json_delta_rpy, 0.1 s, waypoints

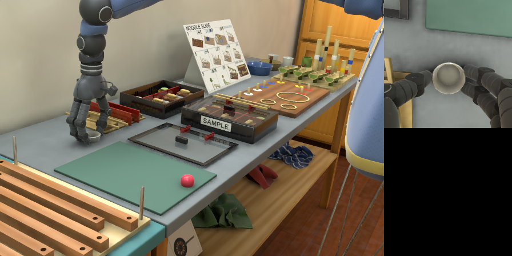R 868 23 25, 0 0 -100, 16 99 0, 45, tips 0 -35 177, 15 33 178, -15 32 178. Camera 196 1080 520, 30 -89 -35, -93 -35 8

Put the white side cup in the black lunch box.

{"arm": {"position": {"x": 0.0, "y": -0.3, "z": 2.5}, "rotation": {"roll": -0.6, "pitch": 0.2, "yaw": 0.0}, "grip": 0.20, "thumb": {"thumb_x": 0.0, "thumb_y": 5.1, "thumb_z": -0.8}, "index": {"index_x": 0.0, "index_y": -3.5, "index_z": -0.7}, "middle": {"middle_x": 0.0, "middle_y": -3.0, "middle_z": -1.0}}}
